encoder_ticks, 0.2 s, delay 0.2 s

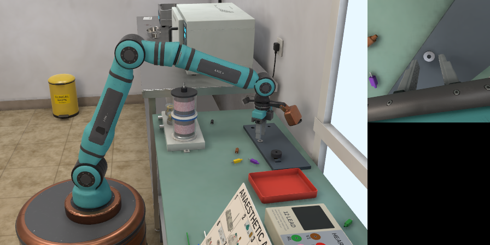R joints -5 17 92 0 70 30, 816 61 49, 0 0 -100, 43 90 0, 38. Base. Camera 685 -1605 849, -11 90 -41, 99 11 -1
1995,2245,3093,2047,2850,2388,38,0,0,2048

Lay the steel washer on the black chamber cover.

1994,2251,3109,2047,2827,2389,38,0,0,2048
